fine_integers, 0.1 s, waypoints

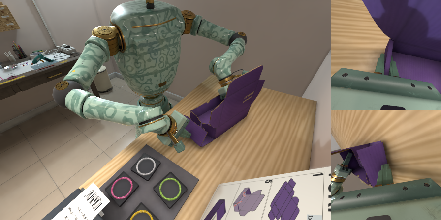R 554 -182 31, 4 66 -75, -2 -75 -66, 0. L 597 106 26, 68 -3 -74, -4 -100 0, 9. Base. Camera 830 -464 475, -64 44 -63, 61 79 -7
55446,-18176,3141,-24195,422,-442,0,59682,10631,2638,29144,-532,11342,944,0,0,0

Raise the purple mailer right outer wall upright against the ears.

55621,-19579,6141,-24807,450,-1012,37,59953,10727,1345,29075,-477,11413,763,2,13,6
